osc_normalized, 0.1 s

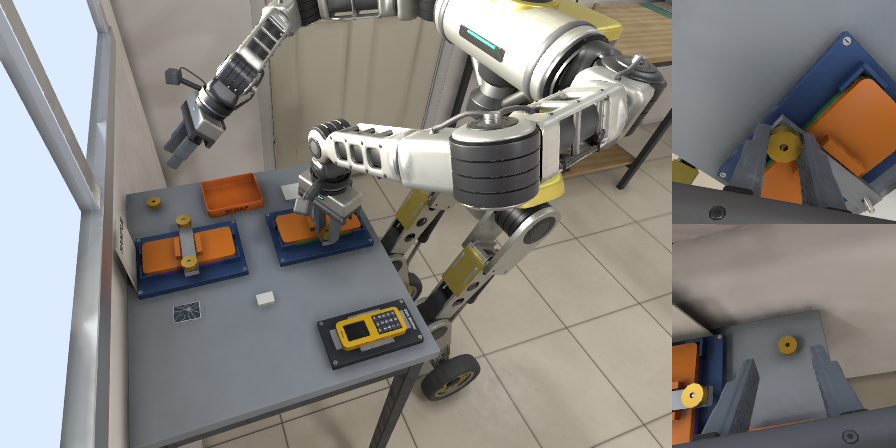R 635 -201 125, 70 -3 -71, -4 -100 0, 45. L 403 49 57, 0 0 -100, 39 -92 0, 25. Base. Camera 643 547 650, -32 -62 -72, -91 41 6

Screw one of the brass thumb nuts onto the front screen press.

[0.000, 0.000, 0.000, 0.000, 0.000, 0.000, 0.18, 0.000, 0.000, 0.000, 0.000, 0.000, -0.359, 1.00, 0.000, 0.000, 0.000]
